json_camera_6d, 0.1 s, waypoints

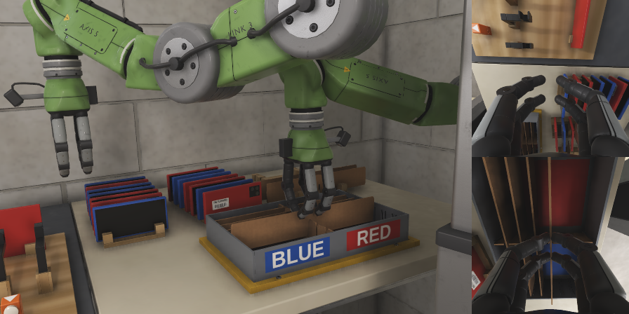R 130 95 746, 5 98 19, 43 15 -89, 0, tips 19 -5 146, 18 7 146, -18 7 145, -18 -6 146. L -278 15 713, 5 98 20, -43 -16 89, 16, tips 18 16 147, 18 -16 146, -18 -16 146, -18 16 146. Base. Camera 317, -4 -98 -20
{"right": {"position": [0.130, 0.095, 0.746], "rotation": [0.904, -0.123, 0.410, 0.425, 0.152, -0.892], "gripper": 0.000, "thumb": [0.019, -0.005, 0.146], "index": [0.018, 0.007, 0.146], "middle": [-0.018, 0.007, 0.145], "ring": [-0.018, -0.006, 0.146]}, "left": {"position": [-0.278, 0.015, 0.713], "rotation": [-0.903, 0.125, -0.412, -0.428, -0.157, 0.890], "gripper": 0.016, "thumb": [0.018, 0.016, 0.147], "index": [0.018, -0.016, 0.146], "middle": [-0.018, -0.016, 0.146], "ring": [-0.018, 0.016, 0.146]}, "base": [0.000, 0.000, 0.000]}

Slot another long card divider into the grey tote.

{"right": {"position": [0.131, 0.107, 0.749], "rotation": [0.901, -0.130, 0.414, 0.431, 0.160, -0.888], "gripper": 0.001, "thumb": [0.019, 0.015, 0.133], "index": [0.018, -0.023, 0.127], "middle": [-0.018, -0.021, 0.127], "ring": [-0.018, 0.023, 0.127]}, "left": {"position": [-0.278, 0.015, 0.712], "rotation": [-0.897, 0.126, -0.423, -0.439, -0.155, 0.885], "gripper": 0.016, "thumb": [0.018, 0.015, 0.146], "index": [0.018, -0.015, 0.147], "middle": [-0.018, -0.015, 0.147], "ring": [-0.018, 0.015, 0.147]}, "base": [0.000, 0.000, 0.000]}
